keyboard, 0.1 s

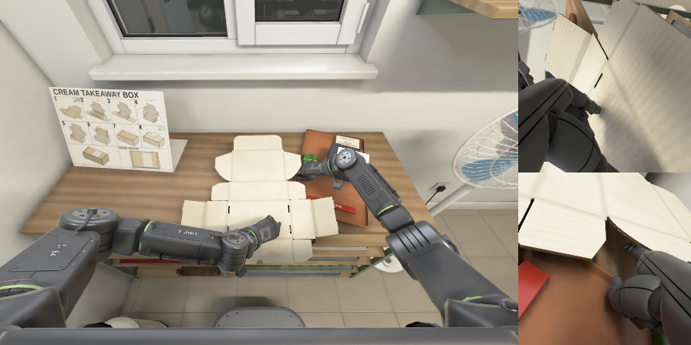R 174 636 453, -10 99 4, -90 -11 41, 0, tips 16 70 84, 23 124 76, 5 37 63, -8 34 56, -18 33 50. L 19 621 266, -9 77 63, -99 3 -17, 60, tips 13 11 103, 11 -86 104, 5 -36 62, -9 -34 55, -18 -33 50. Base. Head 0 52. Camera 1405, 0 78 62, 100 0 0

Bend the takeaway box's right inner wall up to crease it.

R> index 0 1 -2 L> a1 w2 i1 e3
